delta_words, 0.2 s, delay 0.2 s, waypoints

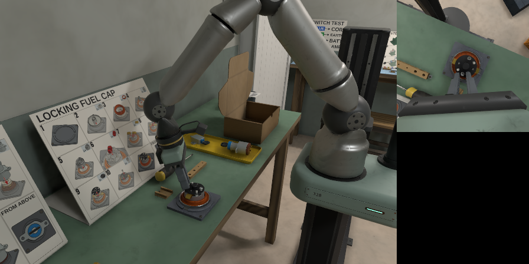R -32 467 717, 28 96 0, -2 0 -100, 14. Base. Camera 1327, 0 40 91, 100 -1 0

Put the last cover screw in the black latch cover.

R up 12 tipaway 0 B500500500
